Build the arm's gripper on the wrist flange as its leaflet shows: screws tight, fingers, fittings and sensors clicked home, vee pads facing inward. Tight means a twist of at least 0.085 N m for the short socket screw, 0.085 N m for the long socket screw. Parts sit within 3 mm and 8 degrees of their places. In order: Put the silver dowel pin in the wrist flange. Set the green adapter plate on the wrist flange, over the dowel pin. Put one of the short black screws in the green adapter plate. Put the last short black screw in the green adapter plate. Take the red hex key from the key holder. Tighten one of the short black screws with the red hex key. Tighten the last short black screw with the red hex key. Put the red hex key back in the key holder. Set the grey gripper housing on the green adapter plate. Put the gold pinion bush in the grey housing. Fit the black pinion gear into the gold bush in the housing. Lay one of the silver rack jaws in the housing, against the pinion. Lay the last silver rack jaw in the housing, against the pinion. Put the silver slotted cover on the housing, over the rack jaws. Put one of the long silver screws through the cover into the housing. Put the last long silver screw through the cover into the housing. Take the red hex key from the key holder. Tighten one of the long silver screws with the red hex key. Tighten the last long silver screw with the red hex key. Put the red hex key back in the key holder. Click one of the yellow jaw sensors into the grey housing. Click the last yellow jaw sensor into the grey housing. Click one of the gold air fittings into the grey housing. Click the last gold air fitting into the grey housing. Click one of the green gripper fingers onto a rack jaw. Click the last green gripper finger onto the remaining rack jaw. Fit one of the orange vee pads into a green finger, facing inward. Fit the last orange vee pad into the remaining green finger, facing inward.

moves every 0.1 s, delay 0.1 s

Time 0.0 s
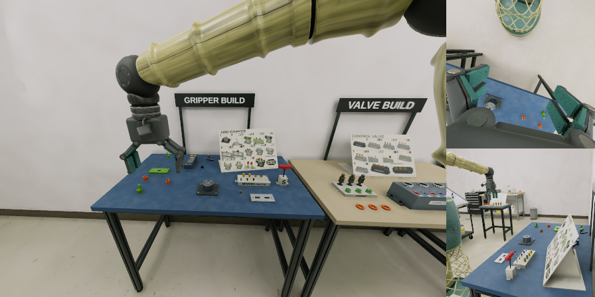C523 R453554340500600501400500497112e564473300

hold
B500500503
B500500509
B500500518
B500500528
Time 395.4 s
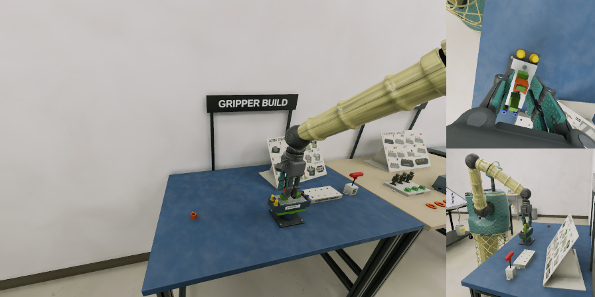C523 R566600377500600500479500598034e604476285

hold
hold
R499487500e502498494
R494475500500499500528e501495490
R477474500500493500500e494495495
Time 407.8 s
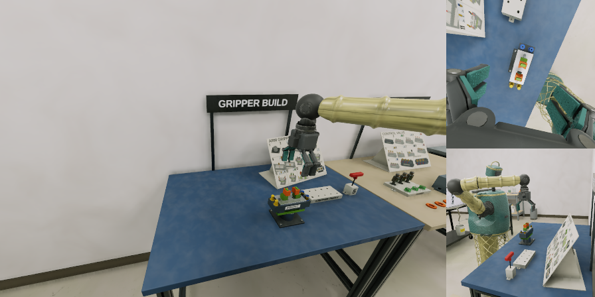C523 R572574378500600500520500402112e653521290

hold
hold
hold
hold
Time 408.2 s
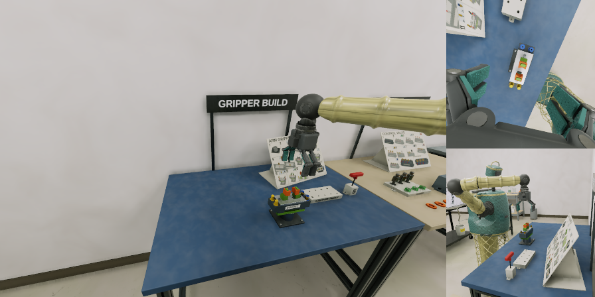C523 R572574378500600500520500402112e653521290

done
